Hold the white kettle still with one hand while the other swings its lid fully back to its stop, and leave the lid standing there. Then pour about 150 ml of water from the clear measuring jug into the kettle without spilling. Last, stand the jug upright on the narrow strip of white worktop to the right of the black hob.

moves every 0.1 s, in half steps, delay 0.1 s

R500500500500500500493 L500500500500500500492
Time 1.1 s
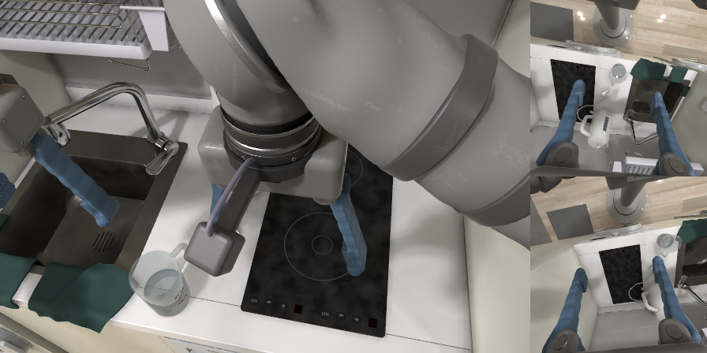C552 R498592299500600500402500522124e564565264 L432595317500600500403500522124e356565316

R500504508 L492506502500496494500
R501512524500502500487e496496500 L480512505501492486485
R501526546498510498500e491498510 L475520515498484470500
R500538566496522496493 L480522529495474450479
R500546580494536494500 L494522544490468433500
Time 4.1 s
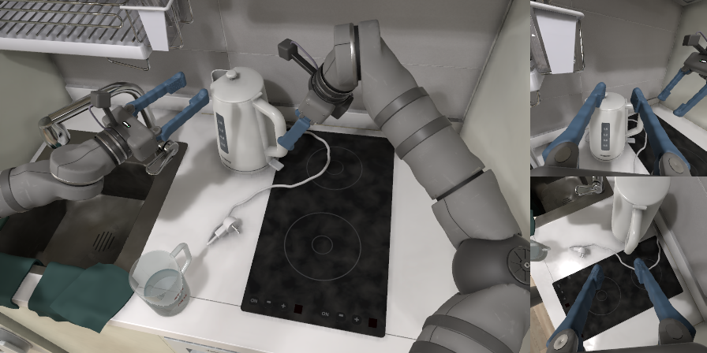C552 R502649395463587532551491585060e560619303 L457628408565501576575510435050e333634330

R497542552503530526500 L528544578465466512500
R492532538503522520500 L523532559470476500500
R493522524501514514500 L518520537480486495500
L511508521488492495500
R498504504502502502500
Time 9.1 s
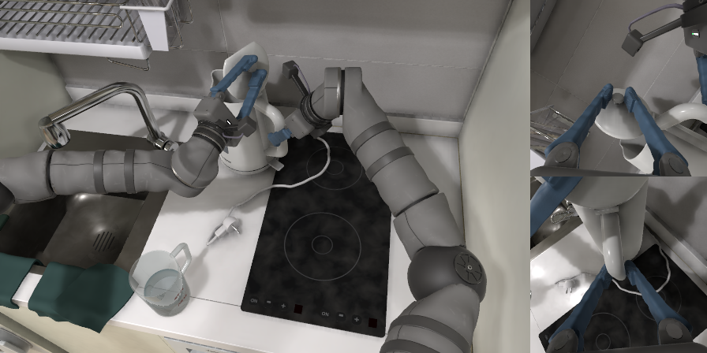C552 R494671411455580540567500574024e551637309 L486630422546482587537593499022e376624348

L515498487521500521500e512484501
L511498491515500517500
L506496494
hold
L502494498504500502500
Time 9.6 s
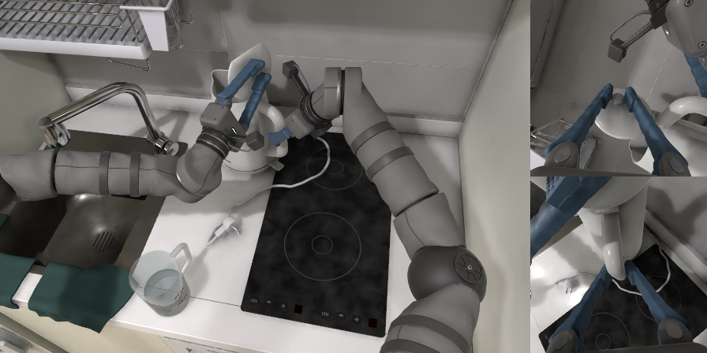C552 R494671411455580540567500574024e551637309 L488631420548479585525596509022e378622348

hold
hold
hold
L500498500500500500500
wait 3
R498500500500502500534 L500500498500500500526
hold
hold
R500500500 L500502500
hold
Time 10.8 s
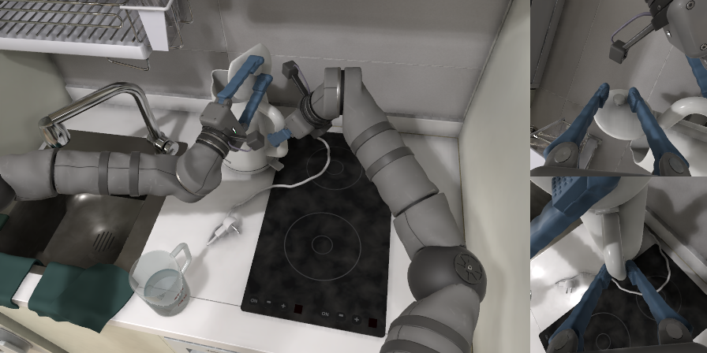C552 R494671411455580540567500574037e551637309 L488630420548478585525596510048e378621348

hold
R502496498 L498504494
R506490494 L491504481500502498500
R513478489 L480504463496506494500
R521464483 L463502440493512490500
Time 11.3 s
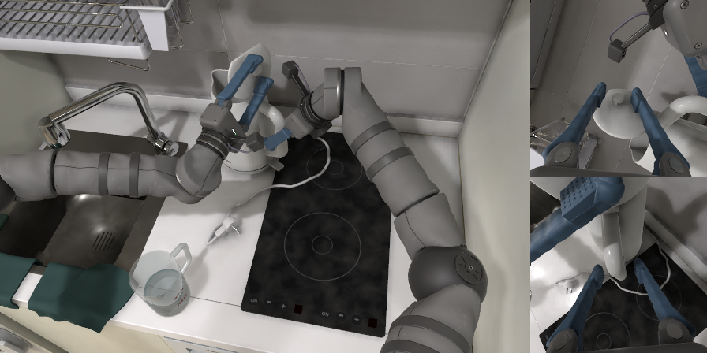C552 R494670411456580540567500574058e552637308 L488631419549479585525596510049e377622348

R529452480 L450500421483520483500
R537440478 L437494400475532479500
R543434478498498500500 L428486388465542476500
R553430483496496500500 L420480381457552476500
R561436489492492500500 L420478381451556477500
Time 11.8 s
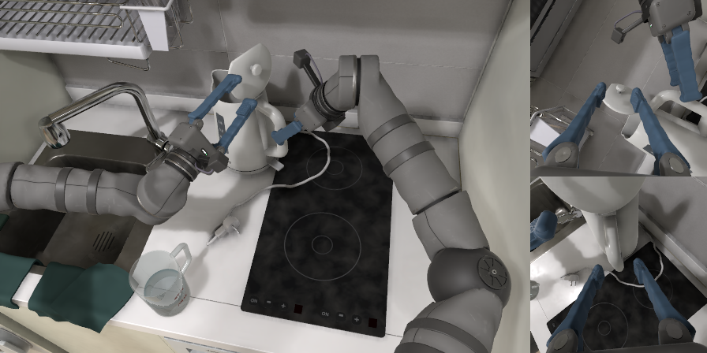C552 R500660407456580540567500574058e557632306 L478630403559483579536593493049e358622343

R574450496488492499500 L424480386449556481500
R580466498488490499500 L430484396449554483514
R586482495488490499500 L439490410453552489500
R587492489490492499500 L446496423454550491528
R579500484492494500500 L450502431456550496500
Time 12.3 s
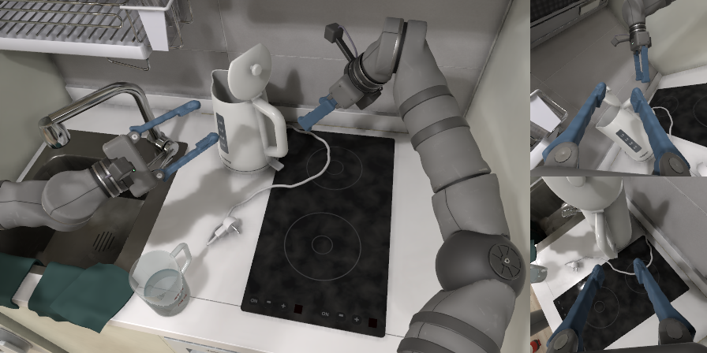C552 R515651406454583532563505578058e557621306 L463627381583496556538577448049e328618326

R565502482494496500500 L450504431456548498526
R549502483 L446510429456548500500
R537502488 L440518425450548501513
L431530416444548503500
L421544410440546505514
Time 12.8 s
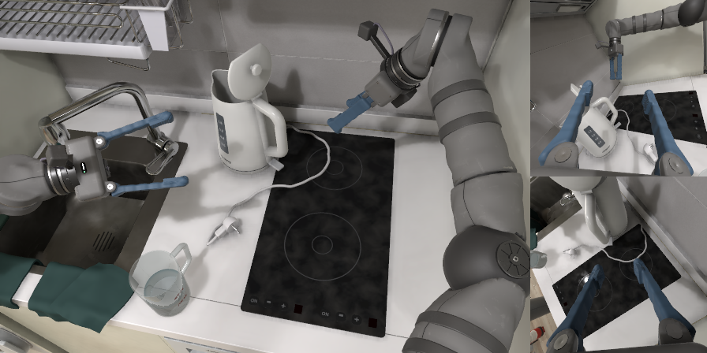C552 R528651403453584528561508579058e558619304 L453628366597507525517555418104e315621312

L415562407440538505500
L417578407442530505507
L423596414446518505500
L428606420454510503500
L438620430462502504500
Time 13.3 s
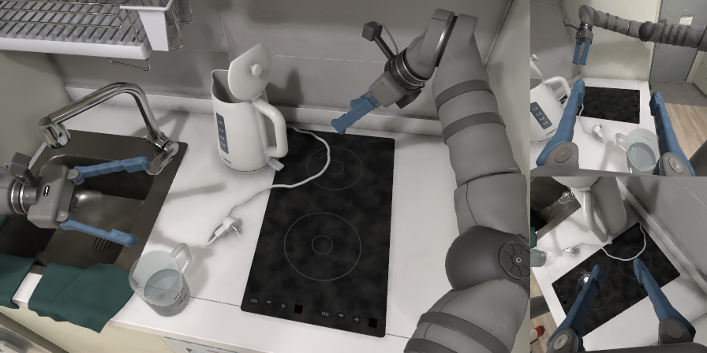C552 R529651403453584528561508579058e558618304 L436641347599513496494517402124e306625298

L447622441474498503500
L462616454486496501500
L476602467496496500500
L489580479502494500500
L497558488
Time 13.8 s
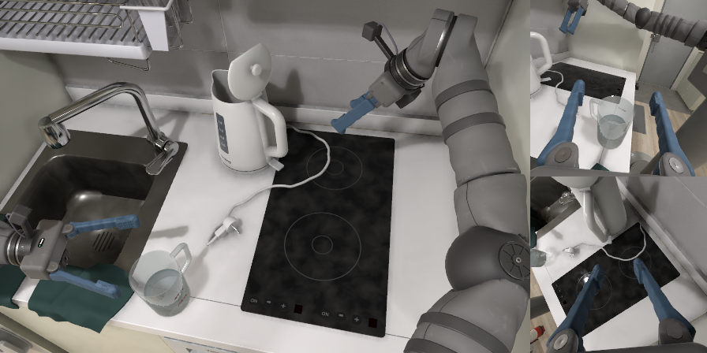C552 R529651403453584528561508579058e558618304 L426664335599513495495499400124e301630287

L500534496
L500516498
hold
hold
hold
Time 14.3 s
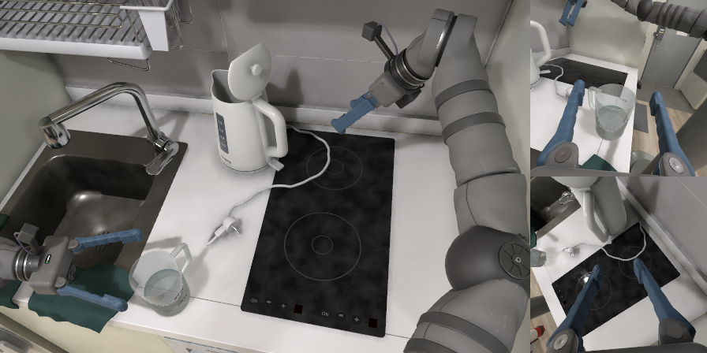C552 R529651403453584527561508579058e558618304 L426672334599513497497500400124e301631287

L506516500
L514534499
L524560499
L530574500e525516555
L534584500e531522562
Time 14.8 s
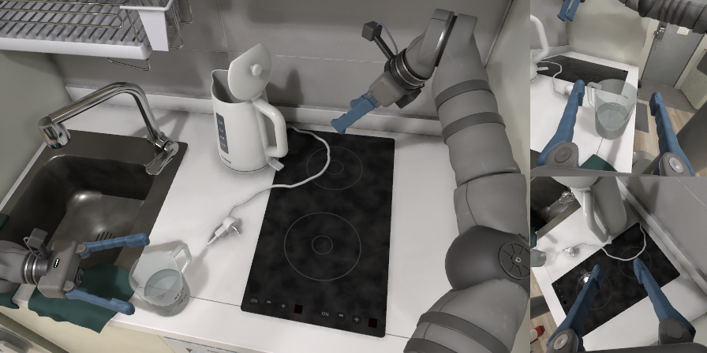C552 R529651403453584527561508579058e558618304 L428678334599513497497500400124e303632290

L534586498500498500496e533526562
L530578498e531530552
L524566497500498500488
R500500498 L518548499
L512532501
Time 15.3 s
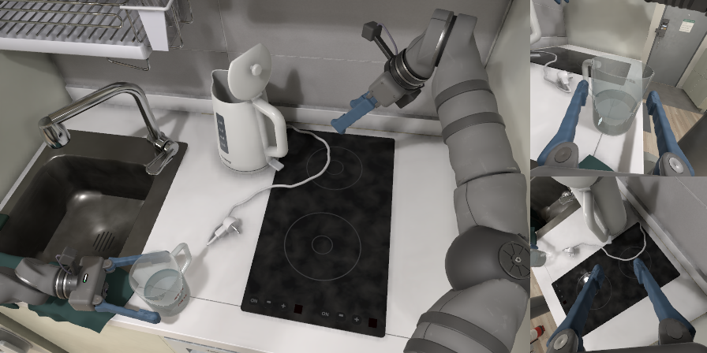C552 R529651403453584527561508579058e558618304 L435694334599512498498500400112e309638302

L508518500500500502500
R500500500
hold
L500500500500500500466
hold
hold
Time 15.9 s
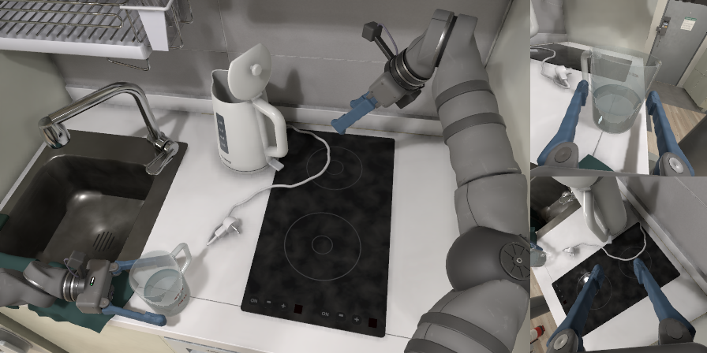C552 R529651402453584527561508579058e559618304 L436697334599513498498500400112e311640305

hold
hold
hold
hold
L500492500
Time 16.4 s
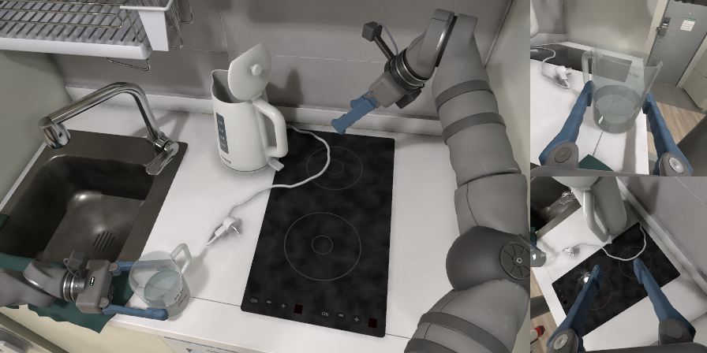C552 R529651403453584527561508579058e559618304 L436697334599513498498500400089e311640305

L500482500
L500466500
L500452500
L500444500
L500446500
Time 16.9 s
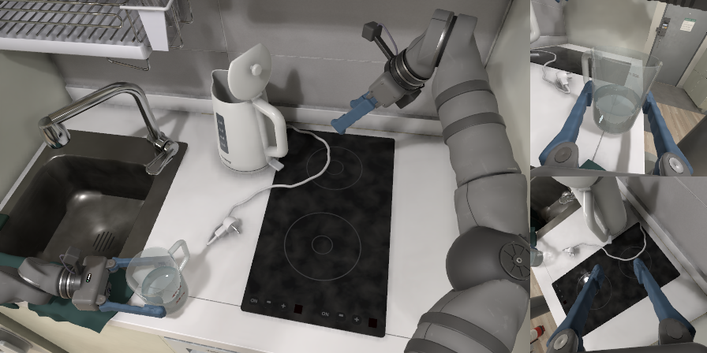C552 R529651403453584527561508579058e559618304 L436692334599513498498500400089e309638303

L500460498
L500478500
hold
hold
hold
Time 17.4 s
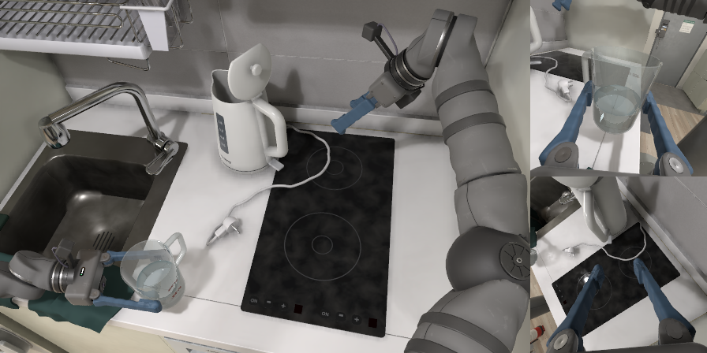C552 R529651403453584527561508579058e559618304 L436686334599513498498500400089e308635301

hold
L504482502
L510462509
L521440521
L534426536
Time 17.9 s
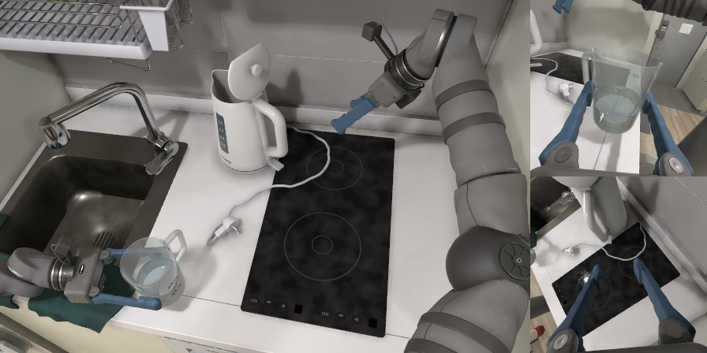C552 R529651403453584527561508579058e559618304 L437682334599513498498500400089e308635300

L551418555500494500500e522476539
L564412572500486500500e529476550
L571414586500474500500e533482552
L573416596500466498500e535496550
L570422602500458498500
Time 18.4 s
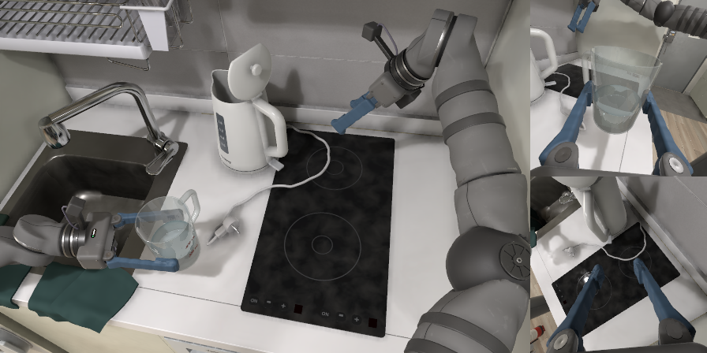C552 R529651403453584527561508579058e559618304 L448666348599513506506500400089e312630308

L568428608502454500500
L562434614500450500500
L554438617500446500500
L539444620500442498500
L525450620500438498500
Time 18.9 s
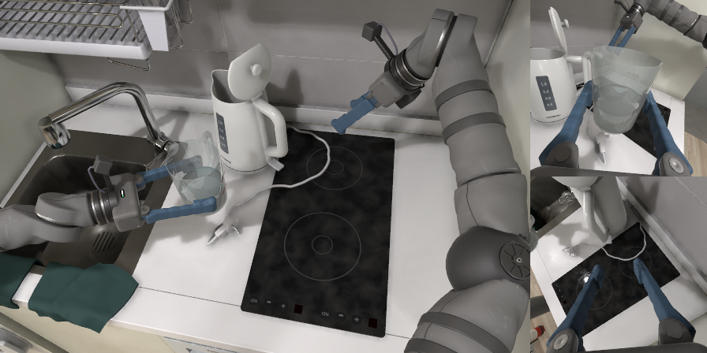C552 R529651403453584527561508579058e559618304 L462652370592514537537500407089e321637319

L510458615500438504500
L498466604499438512500
L485476591497442524500
L478486581494444534500
L468492570490448541500
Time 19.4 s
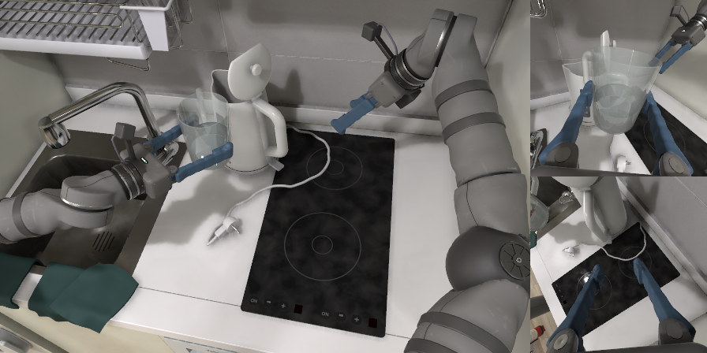C552 R529651403453584527561508579058e559618304 L463645392568520571572504430089e336645330

L463498562486450543500
L459500554481452545500
L455504550477454545500
L455508546474456545500
L458508542470456542500
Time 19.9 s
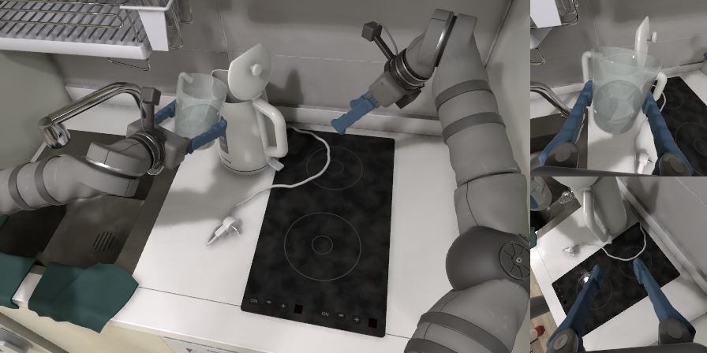C552 R529651403453584527561508579058e559618304 L455644404531545584587521456089e352634341

L464510536470460540500
L474510533472464535500
L484510529474470529500
L493508526479474523500
L499508522483480517500
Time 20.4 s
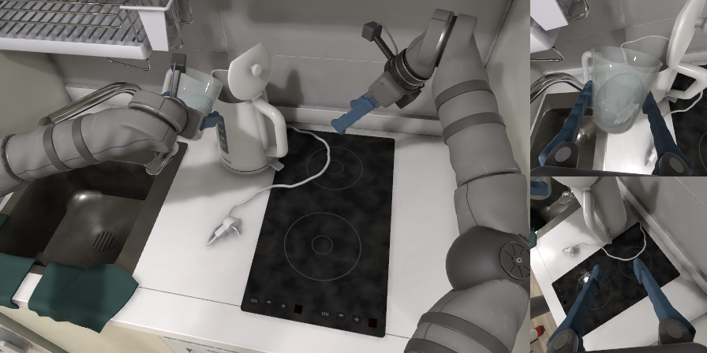C552 R529651403453584527561508579058e559618304 L450647411497565576589536473089e370622346

L503504516489486511500
L503502510494492508500
hold
hold
hold
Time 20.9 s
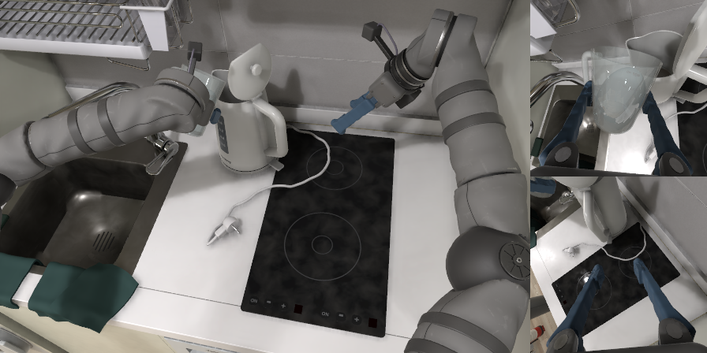C552 R529651403453584527561508579058e559618304 L450648414486569570589541478089e380618348

hold
L500496502494500504500
L502494502490500507500
L502490502483500513500
L504488500479500517500
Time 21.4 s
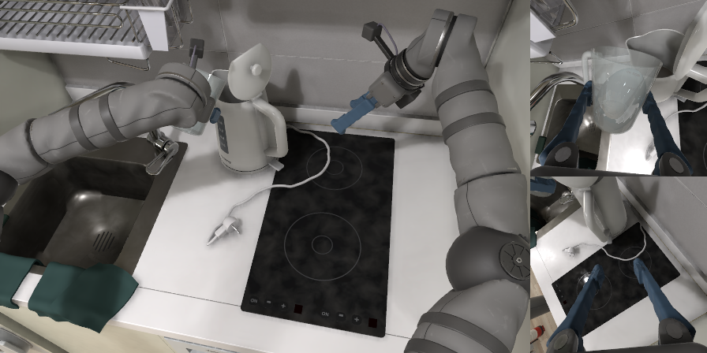C552 R529651403453584527561508579058e559618304 L450647414484572568588542476089e381617348

L502486500477500519500
L502484500479500517500
L500488500483500515500
L500490498487500511500
L500492498489500509500
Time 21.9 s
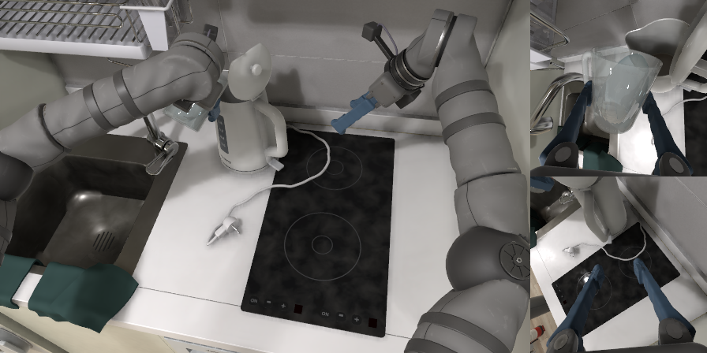C552 R529651403453584527561508579058e559618304 L450645415475579557582548470089e390612347

L500492500490500507500
L500492500490500507500
L500492500489500509500
L500492500491500510500
L502492500491500510500
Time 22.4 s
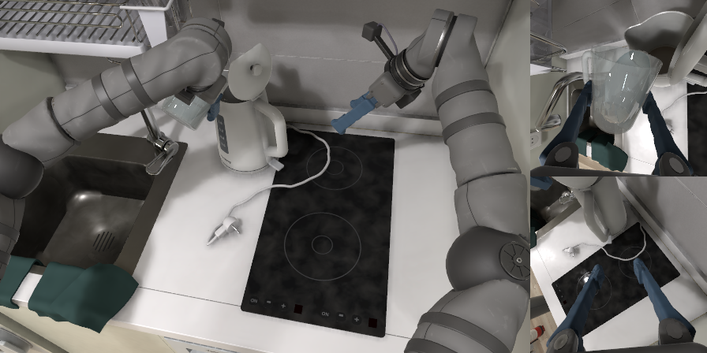C552 R529651403453584527561508579058e559618304 L450644415470581550579550466089e396610346

L502492500492500508500
L502494500490500507500
L500494500490500507500
L500494500490500507500
L502492500489500509500
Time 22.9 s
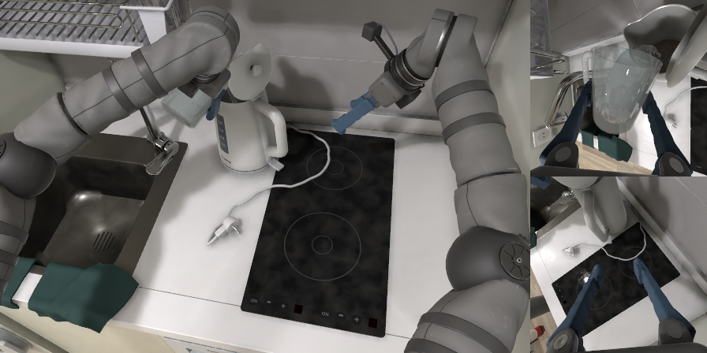C552 R529651403453584527561508579058e559618304 L450643415466583544576552462089e402608345

L502492500491500510500
L502492502492500508500
L502494502492500508500
L502494502494500506500
L502496500496500506500
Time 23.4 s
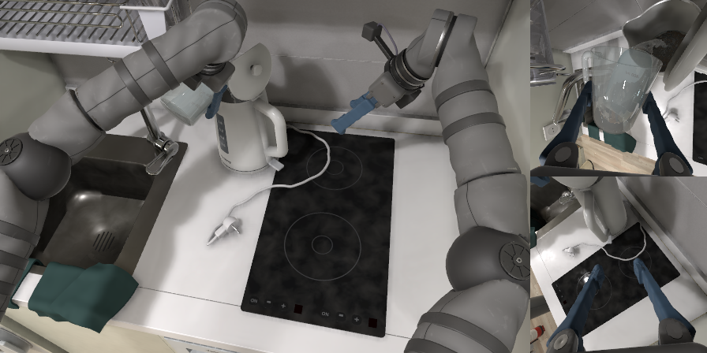C552 R529651403453584527561508579058e559618304 L451642415461584538573553458089e409607344

hold
hold
L500498500
hold
L500502500504500494500
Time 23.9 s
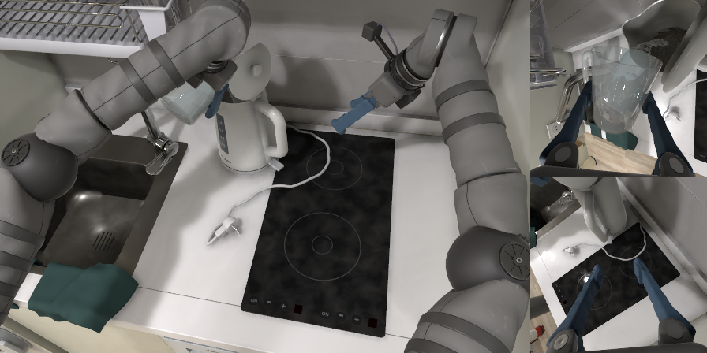C552 R529651403453584527561508579058e559618304 L451641415459583537572554458089e412606343

L498506498513500489500
L496512498523500479500
L494518496533500474500
L498520496538500468500
L498524498542500466500
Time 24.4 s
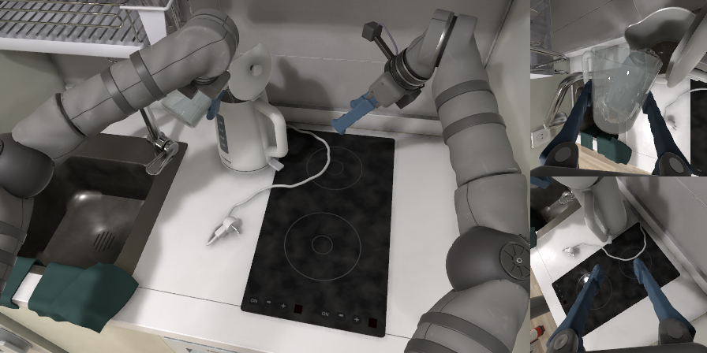C552 R529651403453584527561508579058e559618304 L450643415468581549578552465089e401608346

L498522498542500464500
L498522494542502466500
L497516480540506466500
L500512462538512466500
L513510449540520464500
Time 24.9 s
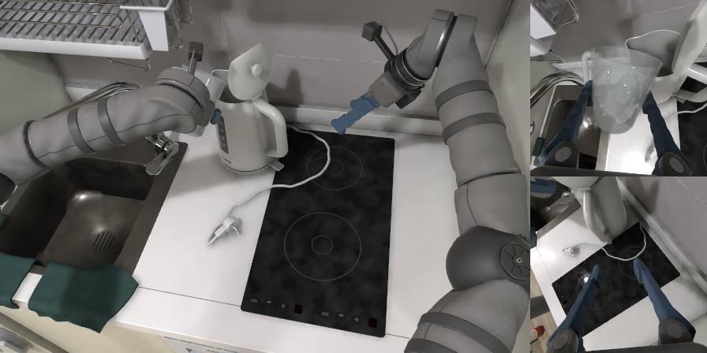C552 R529651403453584527561508579058e559618304 L450648413488568573589540478089e380617348

L529514442540526462500
L550522437540528460500
L566526434538530458500
L580528428536532456500
L590530425534534456500
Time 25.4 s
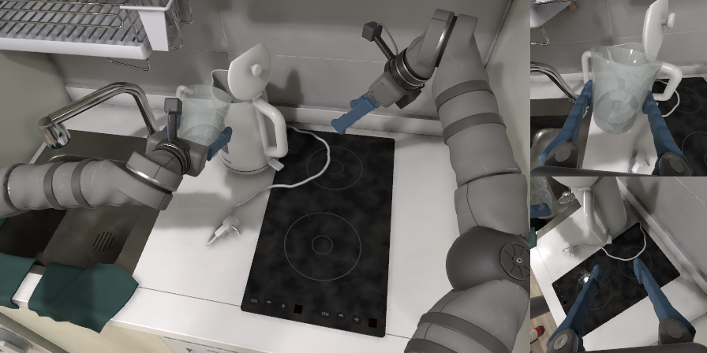C552 R529651403453584527561508579058e559618304 L458652401518543588593521471089e364631345

L600532421530536456500
L607534420526536459500
L600532425520532467500
L586528437513528477500
L556518459507518486500e520522499
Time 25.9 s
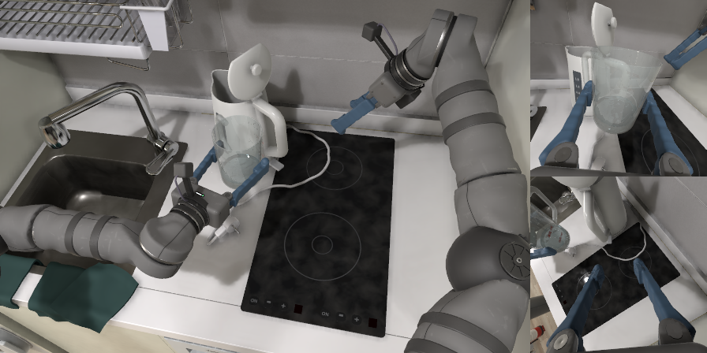C552 R529651403453584527561508579058e559618304 L479658385547517586587503452089e364648343

L529508482
hold
hold
hold
hold
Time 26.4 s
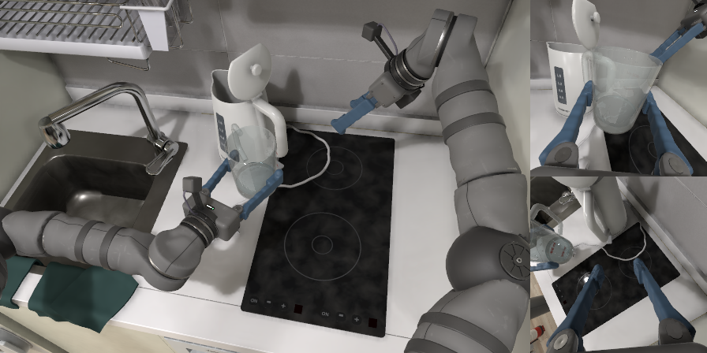C552 R529651403453584527561508579058e559618304 L484660382553513584584500446089e367651343

hold
L521506485500506500500
L544514468500514500500
L575524446500522500500
L596532433500528500500
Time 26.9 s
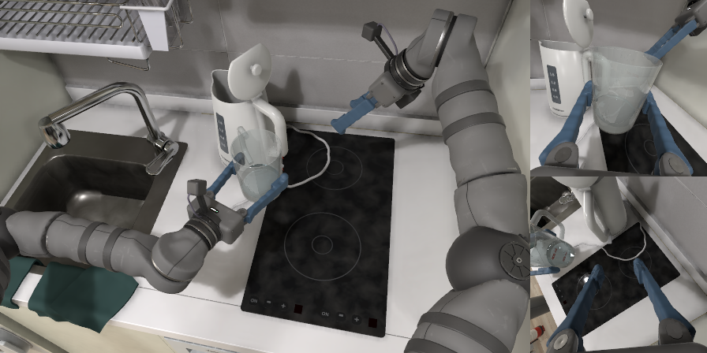C552 R529651403453584527561508579058e559618304 L488661379557513581582500443089e369651343

L612534424500534500500
L619536420500536500500e570504508
L619536420500536500500e572500506
L619534420500536500500
L621534421500536500500
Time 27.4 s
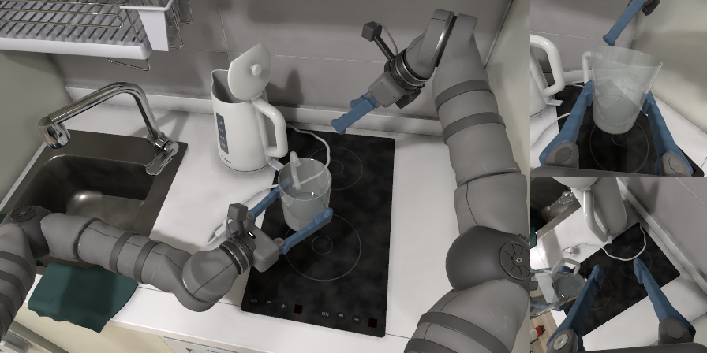C552 R529651403453584527561508579058e559618304 L511668364574513567567500426089e382654344

L621532421500536500500
L623532421500538502500
L622532423500538502500
L622532425500538500500
L620534425500536500500e589494485
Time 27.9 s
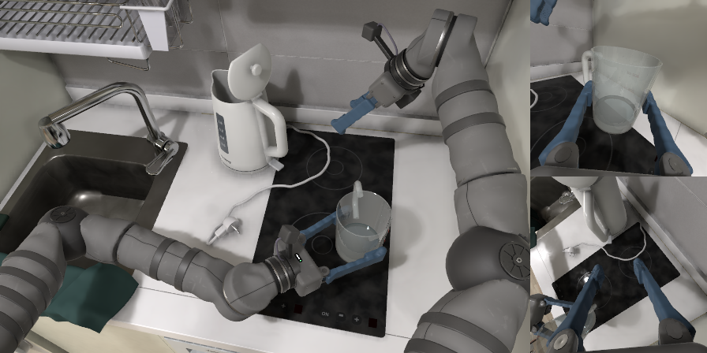C552 R529651403453584527561508579058e559618304 L536675348588513546546500411089e398654344

L620536425500538500500e591498479
L618538426500536502500
L606544436500528502500
L587552447
L558560465
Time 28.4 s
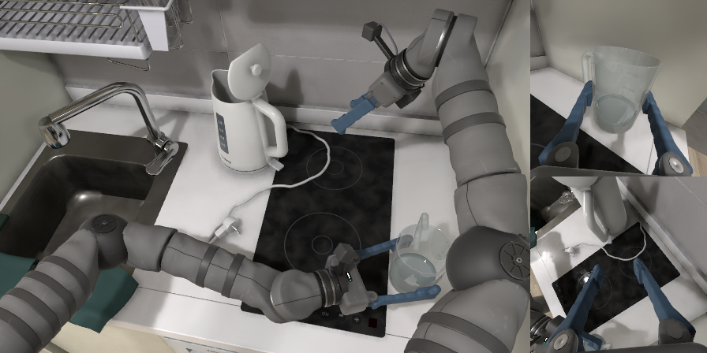C552 R529651403453584527561508579058e559618304 L561683334596513524524500403089e417655339

L533564480
L514558493
L504550498
L500534500
L500524500
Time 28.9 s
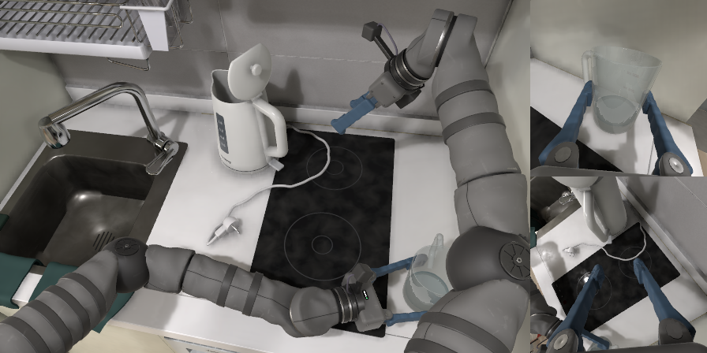C552 R529651403453584527561508579058e559618304 L567695330597513522523500403089e424664332

hold
L500506500
hold
hold
L500502500500500500523
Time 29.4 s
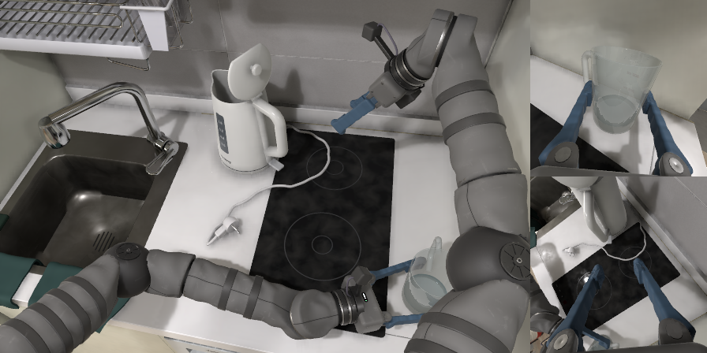C552 R529651402453584527561508579058e559618304 L567697330597513522523500403089e424667331

hold
hold
hold
L498498500
L488486497
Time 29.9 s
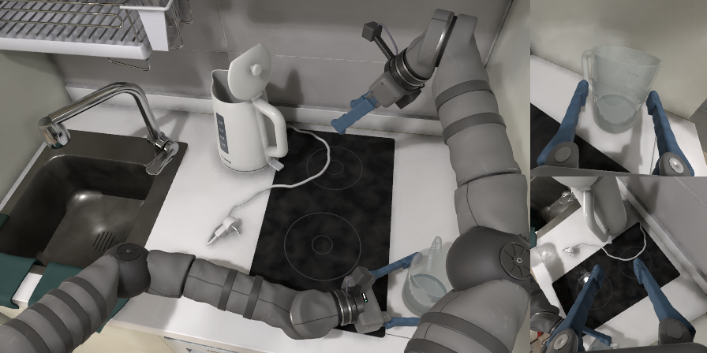C552 R529651402453584527561508579058e559618304 L567697330597513522523500403112e424667331

L476468495
L460446492
L447426489
L435408486
L427400484
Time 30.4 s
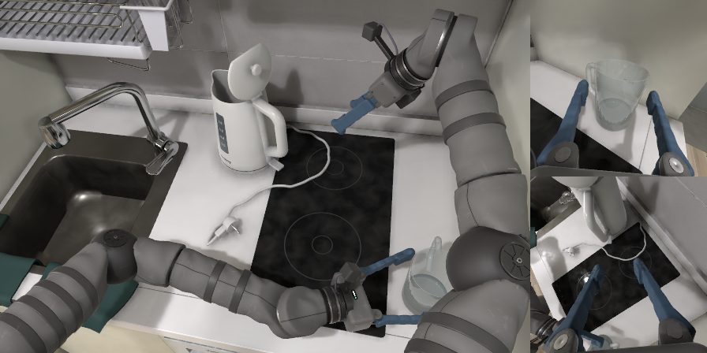C552 R529651403453584527561508579058e559618304 L560688329597513523523500403112e420662336

L429402484
L437412486
L451430489
L462446492
L478468495
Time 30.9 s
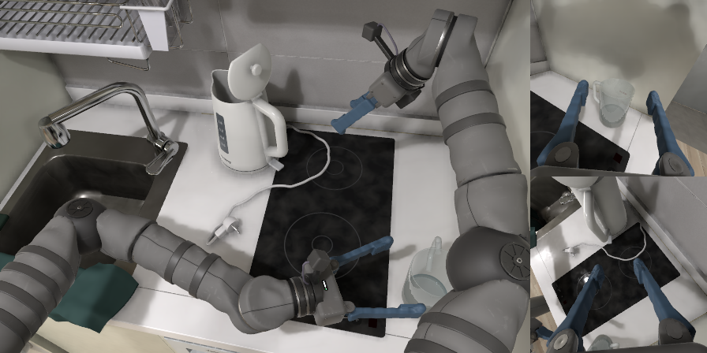C552 R529651403453584527561508579058e559618304 L547670326597513522523500403112e409648344

L488484497
hold
hold
hold
hold
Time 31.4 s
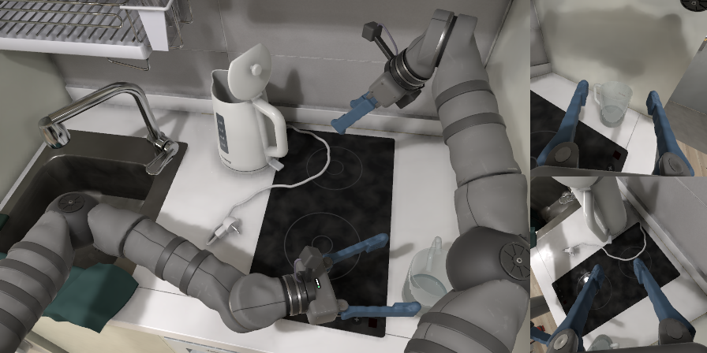C552 R529651402453584527561508579058e559618304 L545667325597513522523500403112e406645345

hold
hold
hold
hold
hold
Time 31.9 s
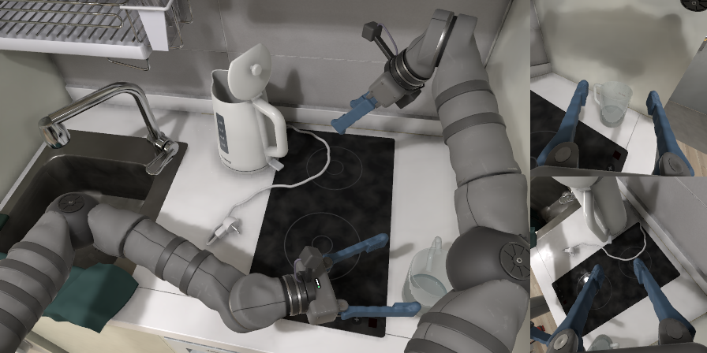C552 R529651403453584527561508579058e559618304 L545667325597513522523500403112e406645345

hold
hold
hold
hold
hold
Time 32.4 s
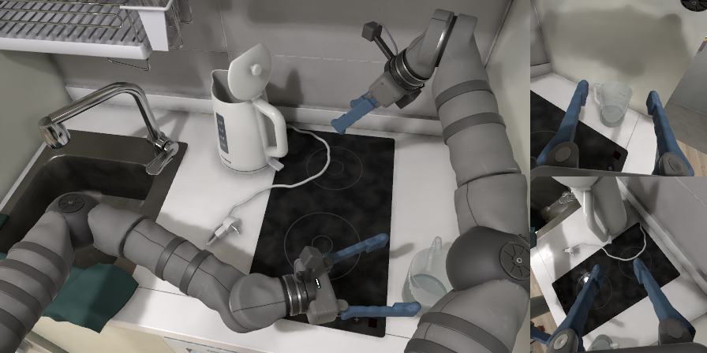C552 R529651403453584527561508579058e559618304 L545667325597513522523500403112e406646345

hold
hold
hold
hold
hold
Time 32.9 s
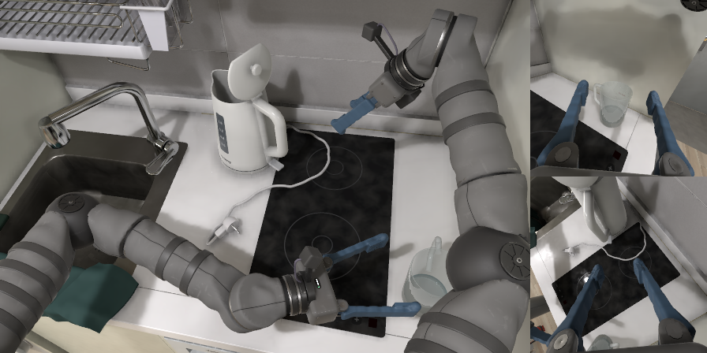C552 R529651403453584527561508579058e559618304 L545667325597513522523500403112e406646345

done
